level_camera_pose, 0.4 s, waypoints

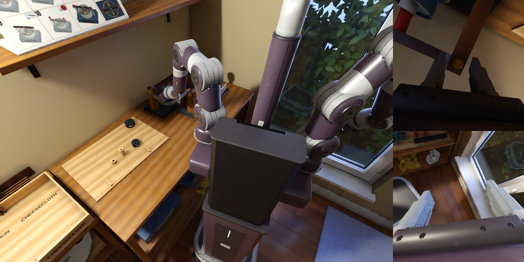R 567 597 629, -14 73 67, 72 -38 58, 94. L -246 677 988, -65 45 61, -56 26 -79, 41. Base. Camera 848, -1 71 70, 100 2 0
R642649407486573567572462558094 L439669497435545561444526421041 B500500500

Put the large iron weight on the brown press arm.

R642649407485573567572462558094 L443662487438548562433509427080
